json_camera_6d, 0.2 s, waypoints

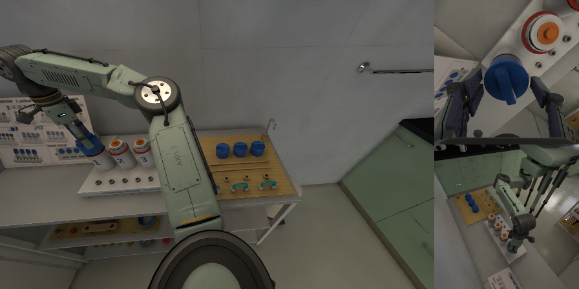R -472 -19 517, 0 71 71, 72 49 -49, 73. Base. Head -5 45. Camera 547, 0 -71 -71
{"arm": {"position": [-0.472, -0.019, 0.517], "rotation": [0.689, -0.511, 0.513, 0.724, 0.488, -0.487], "gripper": 0.073}, "base": [0.000, 0.000, 0.000], "head": [-0.087, 0.784]}

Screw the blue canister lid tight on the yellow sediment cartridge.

{"arm": {"position": [-0.472, -0.019, 0.519], "rotation": [0.285, -0.676, 0.679, 0.958, 0.202, -0.201], "gripper": 0.073}, "base": [0.000, 0.000, 0.000], "head": [-0.086, 0.784]}
